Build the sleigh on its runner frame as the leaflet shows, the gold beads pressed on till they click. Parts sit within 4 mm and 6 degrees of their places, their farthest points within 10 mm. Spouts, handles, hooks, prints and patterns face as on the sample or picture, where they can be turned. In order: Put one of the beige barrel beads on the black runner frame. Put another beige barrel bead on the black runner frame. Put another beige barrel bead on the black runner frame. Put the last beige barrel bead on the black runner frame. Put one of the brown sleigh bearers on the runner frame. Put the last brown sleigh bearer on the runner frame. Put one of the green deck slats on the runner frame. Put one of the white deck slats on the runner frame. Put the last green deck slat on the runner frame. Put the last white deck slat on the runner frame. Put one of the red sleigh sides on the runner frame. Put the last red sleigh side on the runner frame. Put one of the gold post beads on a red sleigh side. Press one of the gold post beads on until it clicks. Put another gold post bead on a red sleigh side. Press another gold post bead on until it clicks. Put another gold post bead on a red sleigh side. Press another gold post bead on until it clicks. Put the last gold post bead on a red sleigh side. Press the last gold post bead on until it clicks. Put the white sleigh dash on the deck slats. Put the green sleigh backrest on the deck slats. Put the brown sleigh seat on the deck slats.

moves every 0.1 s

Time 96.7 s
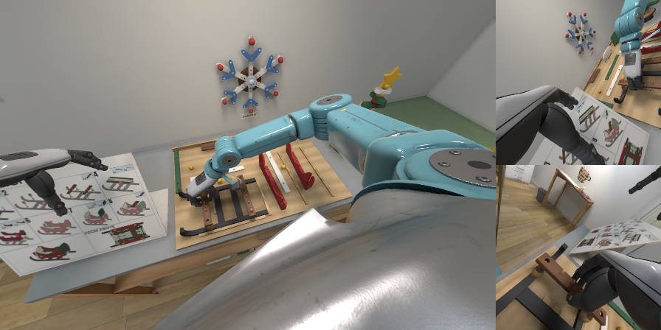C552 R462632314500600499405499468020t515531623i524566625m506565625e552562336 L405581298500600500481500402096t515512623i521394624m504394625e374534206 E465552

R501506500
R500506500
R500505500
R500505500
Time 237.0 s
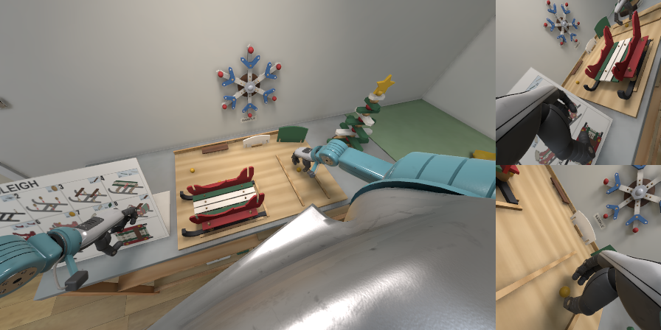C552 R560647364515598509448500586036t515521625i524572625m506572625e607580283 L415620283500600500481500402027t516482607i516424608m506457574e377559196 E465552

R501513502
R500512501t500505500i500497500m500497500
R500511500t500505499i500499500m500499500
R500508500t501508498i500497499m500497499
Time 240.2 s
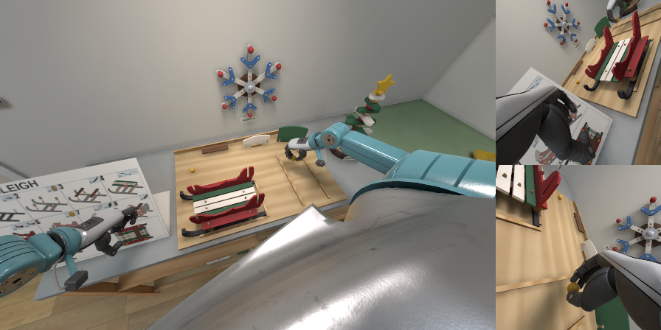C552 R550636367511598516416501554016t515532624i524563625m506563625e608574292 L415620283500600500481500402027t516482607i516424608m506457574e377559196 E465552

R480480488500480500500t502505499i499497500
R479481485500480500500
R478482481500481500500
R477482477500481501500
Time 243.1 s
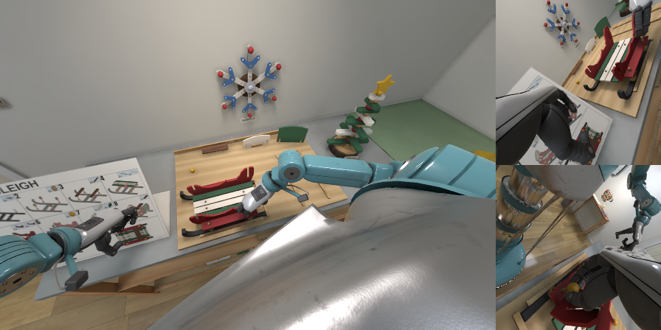C552 R503634307489598517415500447016t516532624i524563626m506563625e597582302 L415620283500600500481500402027t516482607i516424608m506457574e377559196 E465552

R499501501497499498500
R499503500
R499505500
R500506500
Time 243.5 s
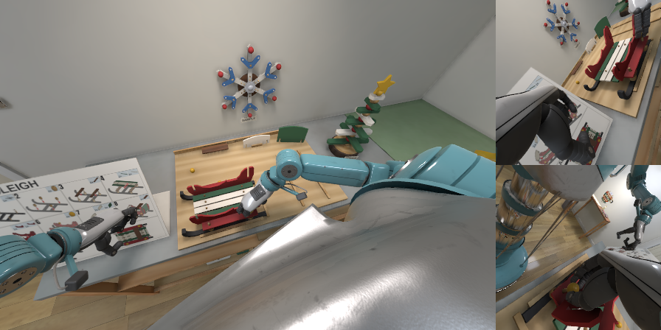C552 R503635307491599515416500446016t516532624i524563626m506563625e595583302 L415620283500600500481500402027t516482607i516424608m506457574e377559196 E465552

R500506500
R500506500
R500506500
R501506500t500505499m500498500
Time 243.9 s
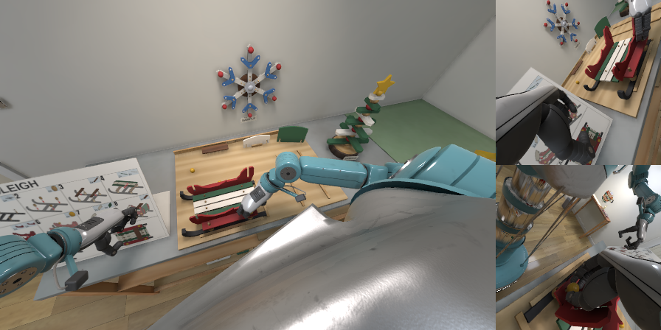C552 R503638307491598515416500446016t516532624i524563626m506563625e595583301 L415620283500600500481500402027t516482607i516424608m506457574e377559196 E465552

R501505500
R500502500
hold
hold
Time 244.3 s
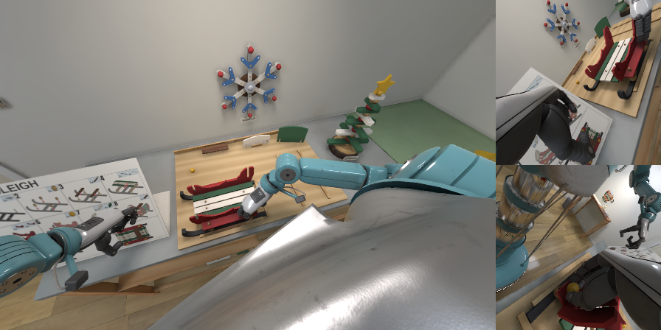C552 R503639307491599515416500446016t516532624i524563626m506563625e595584301 L415620283500600500481500402027t516482607i516424608m506457574e377559196 E465552

R500500500t500503499i500498499m500498499
R500501500t500501500i500499500m500499500
R500500500t500499500i500501500m500501500
Rt500499500i500502500m500502500
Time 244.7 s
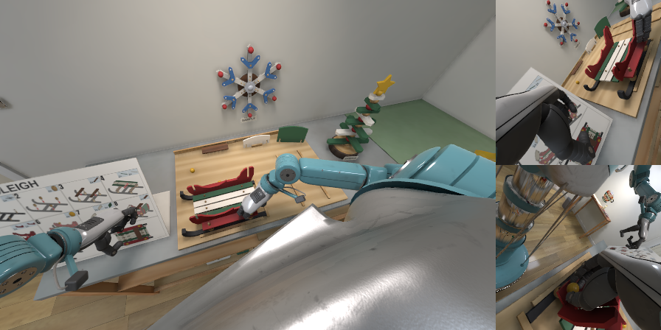C552 R503639307491598515416500446018t516531625i524564626m506563626e595584301 L415620283500600500481500402027t516482607i516424608m506457574e377559196 E465552

R500498500t500498500i500503500m500503500
Rt500497500i500503500m500503500
R500497500t500496500i500503500
R500496500i500501500
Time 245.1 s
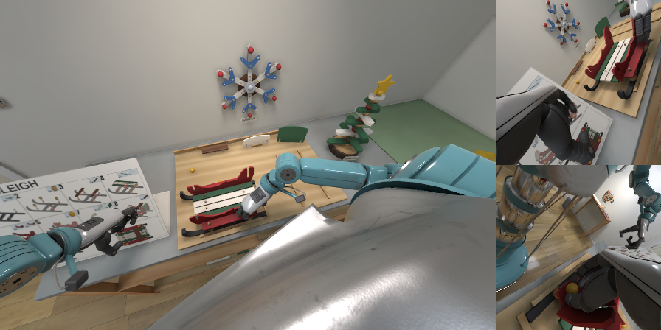C552 R503638307491598515416500446024t515528625i524567626m506567626e595583301 L415620283500600500481500402027t516482607i516424608m506457574e377559196 E465552

R500492500499502499500
R500488500497503498500t500504500i500496500m500497500
R499489500497503498500t500506500i500494500m500494500
R499494501497502498500i500494500
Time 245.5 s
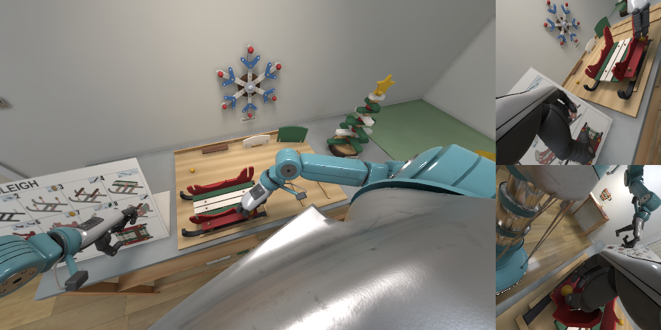C552 R503634307493599512414500449019t515530625i524564626m506564626e595583303 L415620283500600500481500402027t516482607i516424608m506457574e377559196 E465552

Rt500505500i500494500m500494500
R500501500t500505500i500494500m500494500
Rt500505500
R500502500t500505499i499496499m500497499
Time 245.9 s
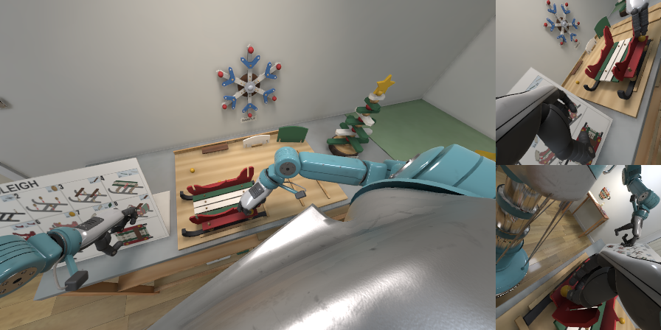C552 R503634307494599510414500450006t516536625i524557626m506557626e594583303 L415620283500600500481500402027t516482607i516424608m506457574e377559196 E465552

R500504500t501512496i498493498m500494497
R500505500t499500500i500499500m500499500
R500507499t499497501m500501501
R500508500i501502500
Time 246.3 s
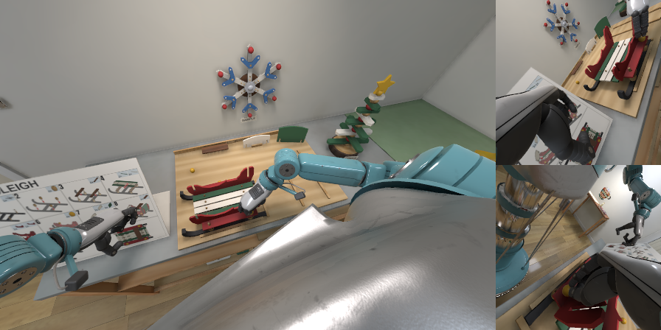C552 R503635307494599510414500450000t516541623i523554625m506554625e594584302 L415620283500600500481500402027t516482607i516424608m506457574e377559196 E465552

R501509500i500502500
R502511500m500502501
R502513500
R502514500t500498501
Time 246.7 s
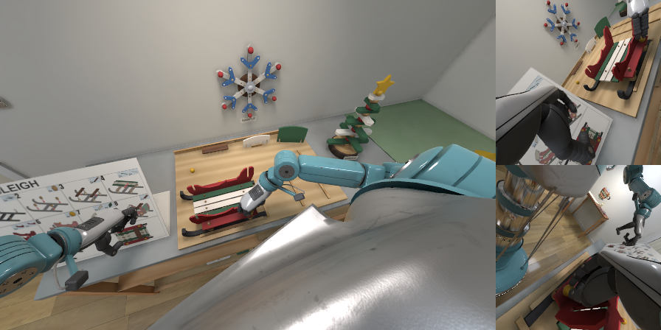C552 R502637308493599511414500450003t514539624i524556625m506556625e594584302 L415620283500600500481500402027t516482607i516424608m506457574e377559196 E465552

Rt501498501
hold
Rt504505499
Rt504507499i499496499m500498499
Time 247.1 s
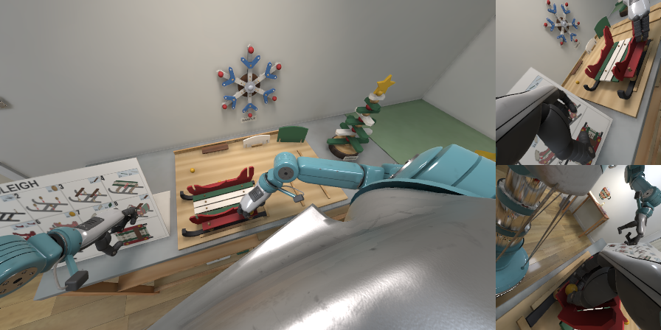C552 R502639307494599511414500450012t512532626i524560626m506558626e594585302 L415620283500600500481500402027t516482607i516424608m506457574e377559196 E465552

R502505501t505508499i499495499
R502498501t505509498i499494499m500497499e501501498
R502491500t505507498i499497498m500500499
R501485500t505503498i499499498m501503499
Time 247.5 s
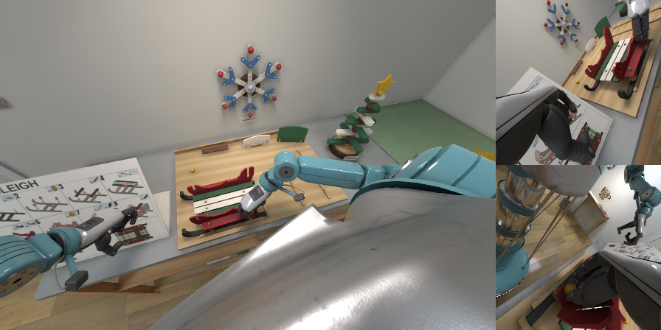C552 R503637307494599510414500450010t516535625i524559626m506559626e594584301 L415620283500600500481500402027t516482607i516424608m506457574e377559195 E465552

R500482500t503501498
R500484500t499496500i500503500m500503500
R500488500t497496500i500503500
R500493500t497496501i500502501
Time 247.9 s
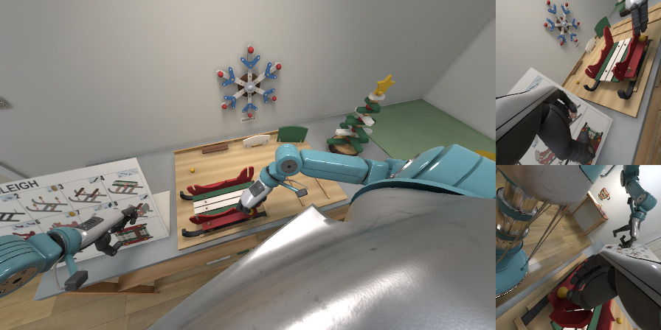C552 R503631307494599511414500450011t517535624i524560625m507561625e595582303 L415620283500600500481500402027t516482607i516424608m506457574e377559196 E465552

hold
hold
hold
R500487500
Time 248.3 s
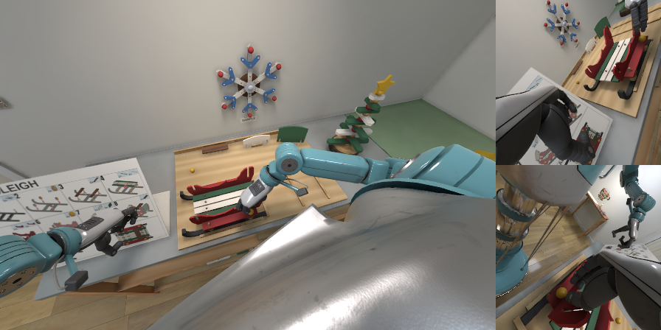C552 R503629307494599510414500450015t515531625i524561626m506562625e595582304 L415620283500600500481500402027t516482607i516424608m506457574e377559196 E465552

R499473501
R496461503500501500500
R491458507500502500500t500498500i500503500m500502500
R480470517500503500500t500493500i500508500m500508500
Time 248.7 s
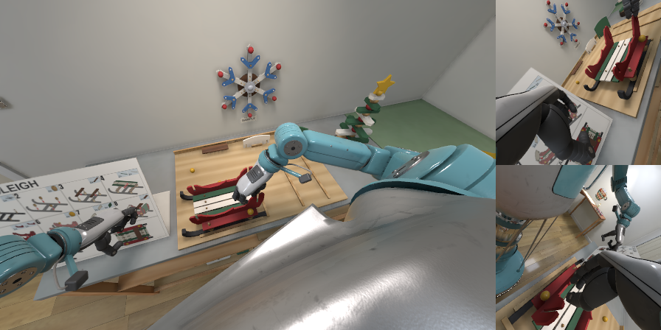C552 R500613310494599511413500451018t515530625i524563626m507563625e593579309 L415620283500600500481500402027t516482607i516424608m506457574e377559196 E465552

R469488526500504501500t500490500i500510500m500510500
R463505531500505501500
R462516531501505500500
R463520531501505500500
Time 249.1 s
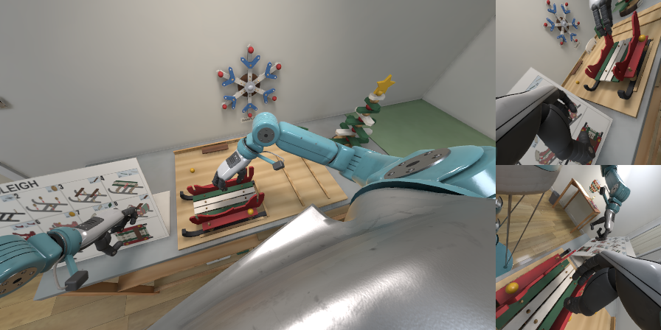C552 R484616323495599511409500458035t515522624i524572626m507572625e577586315 L415620283500600500481500402027t516482607i516424608m506457574e377559196 E465552

R463520531502506501500
R463521531502506501500
R463521531502505501500
R464521531501505501500
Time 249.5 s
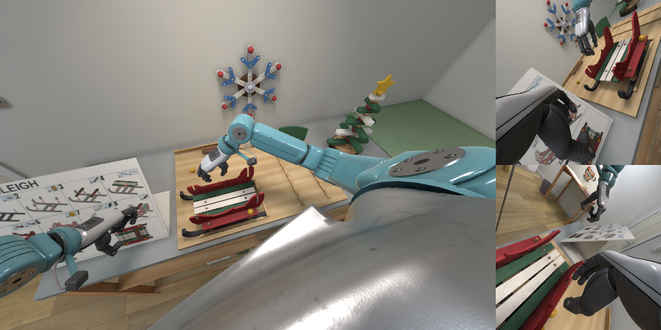C552 R469625336495599513406500465036t515521625i524572626m507572625e560590317 L415620283500600500481500402027t516482607i516424608m506457574e377559196 E465552

R464522531501505501500
R463522531502506500500
R463522531502506500500
R464523530502505501500
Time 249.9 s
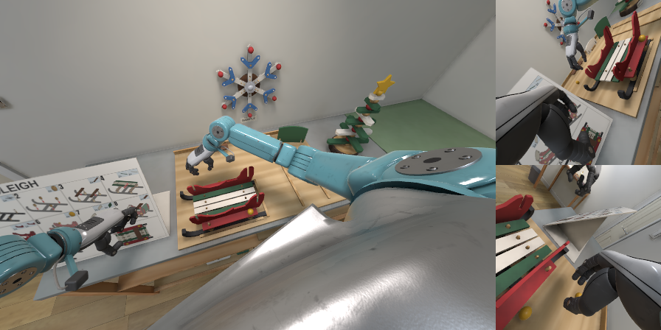C552 R453634349496599514404501472036t515521625i524572626m507572625e542589319 L415620283500600500481500402027t516482607i516424608m506457574e377559196 E465552

R465523530502505501500
R467522528502505501500
R470521526502505501500
R481516517
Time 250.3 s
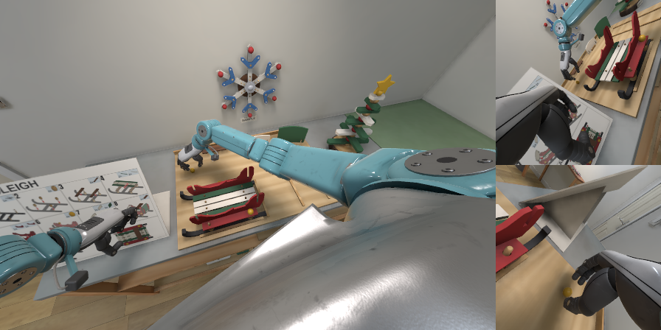C552 R441641360496599516402500478036t515521625i524572626m507572625e522582319 L415620283500600500481500402027t516482607i516424608m506457574e377559196 E465552

R493507507
hold
hold
hold
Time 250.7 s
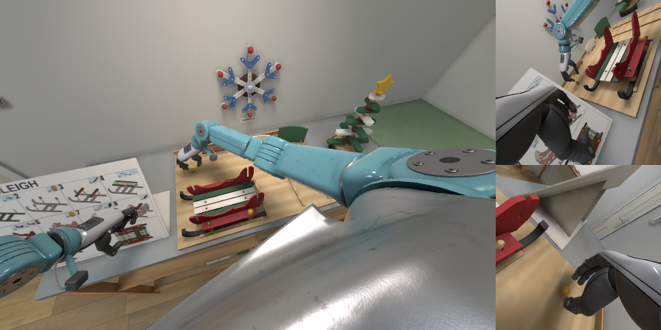C552 R439643362496599517402500479036t515521625i524572626m507572625e518580318 L415620283500600500481500402027t516482607i516424608m506457574e377559196 E465552

hold
hold
R500500500e501504500 L500499500e499502500
Re504510502 Le498504500
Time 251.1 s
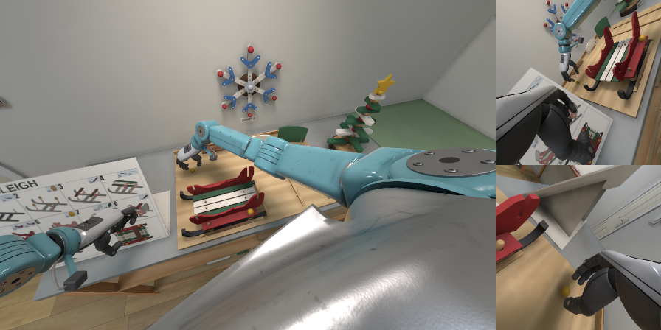C552 R439642361496598517402500479036t515521625i524572626m507572625e518580318 L415619283500600500481500402027t516482607i516424608m506457574e377559195 E465552

R500500500e506515504 L500499500e497507500
Re508518506 Le496509500
Re508519507 Le496510500
Re507519507 Le496511501
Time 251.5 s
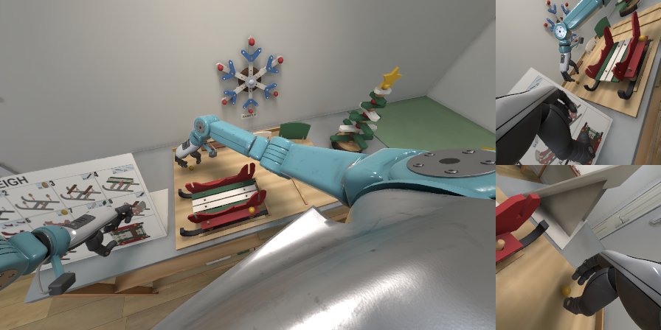C552 R440635360496598517402500479036t515521625i524572626m507572625e522581319 L416612281500600500481500402027t516482607i516424608m506457574e377555194 E465552

Re505518507 Le496511501
Re504516506 L500500500e496510501
R500500500e503513505 L500501500e497508501
Re501509503 Le498506501
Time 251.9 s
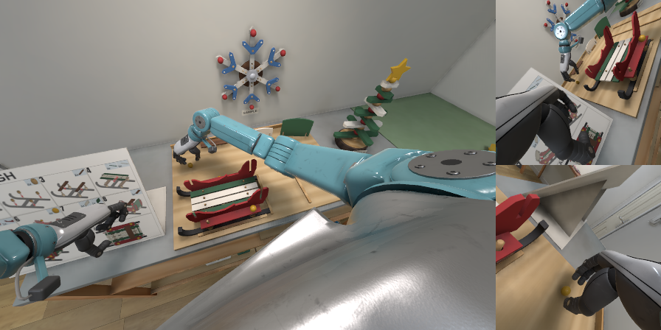C552 R441629359496598517402500479036t515521625i524572626m507572625e525581320 L417606280500600500481500402027t516482607i516424608m506457574e376553193 E465552

hold
hold
hold
hold
R500501500
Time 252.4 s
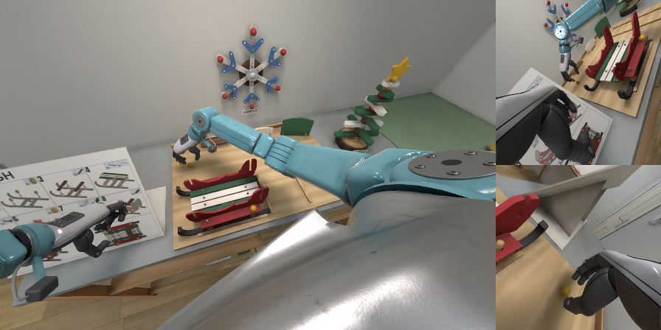C552 R441628358496599517402500479036t515521625i524572626m507572625e525582320 L417605280500600500481500402027t516482607i516424608m506457574e376553193 E465552

R500501500
R496502503500501500500
R491504507
R491507506500501499500
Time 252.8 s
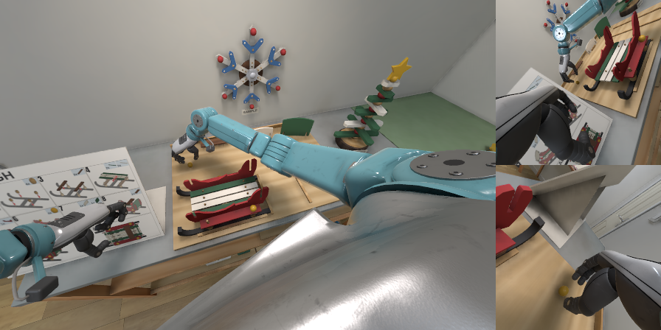C552 R439629360496599517402500480036t515521625i524572626m507572625e523580320 L417605280500600500481500402027t516482607i516424608m506457574e376553193 E465552

R495511503
R498508502
R500503501
hold
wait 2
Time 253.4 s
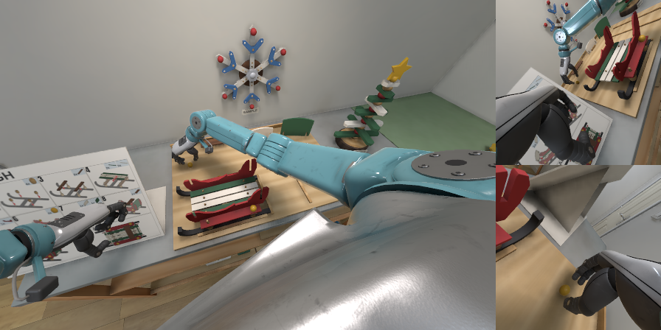C552 R438632361497599517402501480036t515521625i524572626m507572625e520579320 L417605280500600500481500402027t516482607i516424608m506457574e376553193 E465552

hold
hold
R499505499500500501500
R498510499
R498513499
